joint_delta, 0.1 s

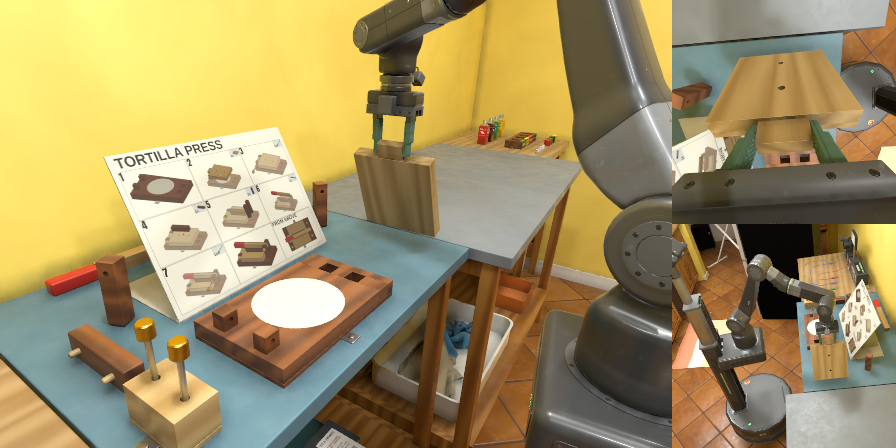R joints 28 38 68 0 74 69, 523 -319 240, 0 1 -100, -99 12 1, 60. Torso joints 503. Base. Camera 202 556 429, 43 -83 -37, -88 -47 2

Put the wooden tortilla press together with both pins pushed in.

R451463543487489552490
